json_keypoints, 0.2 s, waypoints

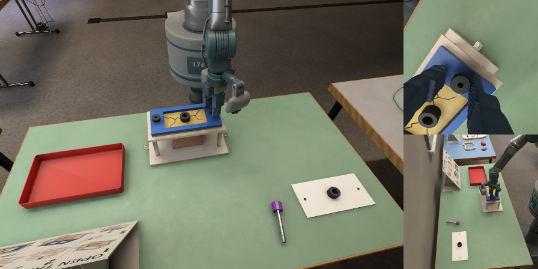R 529 17 160, 0 1 -100, 87 49 1, 38. Base. Camera 1069 -74 695, -64 5 -77, 7 100 1
{"arm": {"points": [528.8, 16.2, 280.1, 504.0, 2.7, 159.9, 554.8, 31.1, 160.3]}, "base": [0.0, 0.0, 0.000]}

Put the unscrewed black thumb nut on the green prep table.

{"arm": {"points": [528.6, 16.7, 280.1, 504.2, 2.3, 159.9, 554.5, 31.5, 160.3]}}
